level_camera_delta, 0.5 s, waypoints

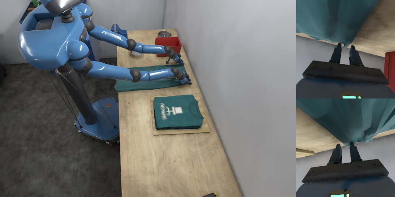R 392 1082 962, 72 68 16, -13 -9 99, 28. L 356 1082 1206, 73 68 4, -14 9 99, 28. Base. Camera 1991, 2 81 58, 100 -3 0

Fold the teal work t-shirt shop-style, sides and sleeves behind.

R500505503 L499505500 B500500500
